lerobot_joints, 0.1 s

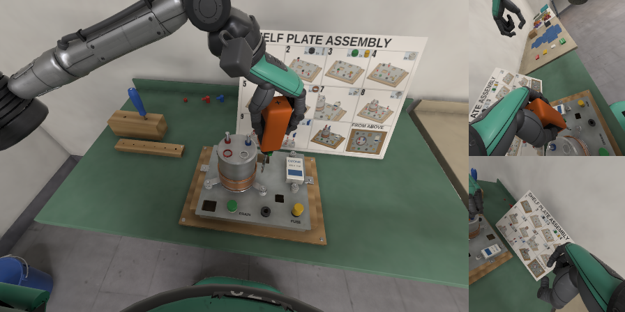R joints 49 68 -5 114 83 -99 11, 429 -331 411, 0 0 -100, 94 34 0, 10, tips 18 29 107, 17 65 108, 6 44 74, -10 40 66, -22 39 59. L joints 82 37 -67 115 88 -72 3, 387 -21 298, -3 1 -100, -28 96 2, 37, tips 15 -20 124, 22 -71 126, 4 -71 125, -13 -67 120, -28 -88 110. Torso joints 309. Base. Head 8 48. Camera 105 11 558, 61 9 -78, 14 -99 -1
{"right_j1.pos": 49.2, "right_j2.pos": 67.8, "right_j3.pos": -4.7, "right_j4.pos": 114.1, "right_j5.pos": 83.2, "right_j6.pos": -98.8, "right_j7.pos": 10.9, "right_grip.pos": 11, "right_thumb_x.pos": 17.6, "right_thumb_y.pos": 29.0, "right_thumb_z.pos": 106.6, "right_index_x.pos": 17.5, "right_index_y.pos": 65.3, "right_index_z.pos": 108.3, "right_middle_x.pos": 6.3, "right_middle_y.pos": 43.5, "right_middle_z.pos": 74.0, "right_ring_x.pos": -10.0, "right_ring_y.pos": 40.0, "right_ring_z.pos": 65.9, "right_little_x.pos": -21.7, "right_little_y.pos": 39.1, "right_little_z.pos": 59.1, "left_j1.pos": 81.9, "left_j2.pos": 37.4, "left_j3.pos": -66.8, "left_j4.pos": 115.5, "left_j5.pos": 88.5, "left_j6.pos": -72.2, "left_j7.pos": 2.8, "left_grip.pos": 38, "left_thumb_x.pos": 14.8, "left_thumb_y.pos": -19.8, "left_thumb_z.pos": 124.3, "left_index_x.pos": 21.9, "left_index_y.pos": -71.5, "left_index_z.pos": 125.9, "left_middle_x.pos": 4.5, "left_middle_y.pos": -71.3, "left_middle_z.pos": 125.2, "left_ring_x.pos": -13.0, "left_ring_y.pos": -67.5, "left_ring_z.pos": 120.5, "left_little_x.pos": -27.7, "left_little_y.pos": -87.9, "left_little_z.pos": 109.7, "t1.pos": 309.0, "forward.pos": 0.0, "left.pos": 0.0, "turn_left.pos": 0.0, "pan.pos": 8.1, "tilt.pos": 48.1}

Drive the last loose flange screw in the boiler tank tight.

{"right_j1.pos": 49.0, "right_j2.pos": 67.8, "right_j3.pos": -4.6, "right_j4.pos": 114.2, "right_j5.pos": 83.2, "right_j6.pos": -98.8, "right_j7.pos": 10.9, "right_grip.pos": 11, "right_thumb_x.pos": 17.7, "right_thumb_y.pos": 28.6, "right_thumb_z.pos": 106.6, "right_index_x.pos": 17.5, "right_index_y.pos": 64.6, "right_index_z.pos": 108.2, "right_middle_x.pos": 6.3, "right_middle_y.pos": 43.7, "right_middle_z.pos": 73.8, "right_ring_x.pos": -10.1, "right_ring_y.pos": 39.8, "right_ring_z.pos": 65.5, "right_little_x.pos": -21.2, "right_little_y.pos": 39.7, "right_little_z.pos": 58.6, "left_j1.pos": 78.2, "left_j2.pos": 38.0, "left_j3.pos": -69.1, "left_j4.pos": 116.9, "left_j5.pos": 85.7, "left_j6.pos": -69.3, "left_j7.pos": 0.3, "left_grip.pos": 23, "left_thumb_x.pos": 16.7, "left_thumb_y.pos": -42.8, "left_thumb_z.pos": 118.2, "left_index_x.pos": 21.5, "left_index_y.pos": -58.4, "left_index_z.pos": 122.9, "left_middle_x.pos": 4.2, "left_middle_y.pos": -64.8, "left_middle_z.pos": 123.3, "left_ring_x.pos": -12.1, "left_ring_y.pos": -64.0, "left_ring_z.pos": 120.3, "left_little_x.pos": -27.8, "left_little_y.pos": -89.0, "left_little_z.pos": 109.6, "t1.pos": 309.2, "forward.pos": 0.0, "left.pos": -0.1, "turn_left.pos": 0.0, "pan.pos": 8.2, "tilt.pos": 48.1}
